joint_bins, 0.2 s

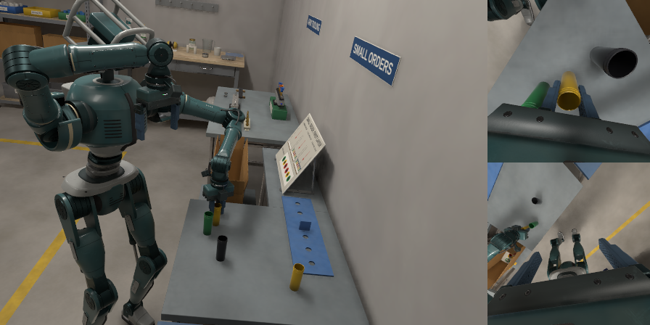R joints 142 28 -110 90 -45 97 -122, 401 -113 1301, 0 0 -100, 0 -100 0, 110. L joints 70 48 -94 110 -110 77 40, 403 192 880, 1 0 -100, 41 91 0, 33. Torso joints 462. Base. Camera 1093 -754 1685, -48 76 -44, 81 58 12

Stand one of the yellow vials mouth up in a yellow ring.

128 128 128 128 128 128 128 255 130 129 129 130 130 130 128 0 128 128 128 128
